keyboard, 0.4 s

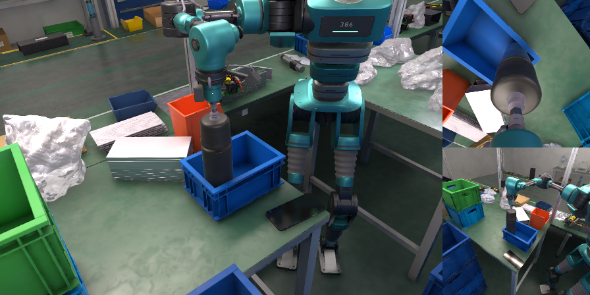R -38 412 690, 0 100 -1, 2 -1 -100, 0. Camera 1447, -3 58 81, 100 5 0

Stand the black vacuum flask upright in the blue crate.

> d1 f5 z40
